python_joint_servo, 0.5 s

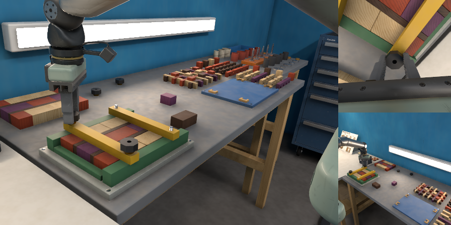R joints -47 60 -35 64 33 65 154, 620 330 83, 0 0 -100, -62 78 0, 32. Torso joints 515. Base. Camera 100 683 351, 54 -75 -38, -79 -60 7
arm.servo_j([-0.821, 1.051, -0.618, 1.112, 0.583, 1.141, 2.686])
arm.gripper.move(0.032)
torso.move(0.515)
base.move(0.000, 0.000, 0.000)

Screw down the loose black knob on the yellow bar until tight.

arm.servo_j([-0.824, 1.052, -0.624, 1.110, 0.589, 1.145, 2.731])
arm.gripper.move(0.044)
